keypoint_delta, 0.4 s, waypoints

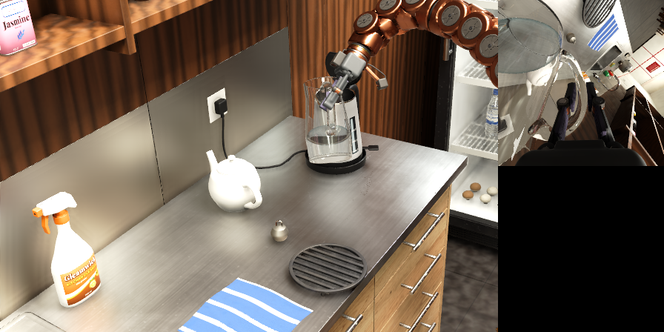R 142 701 1530, -57 61 -54, 21 -53 -82, 18. Camera 991, -4 49 87, 100 8 0

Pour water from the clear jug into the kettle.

R495484519475474503461488535
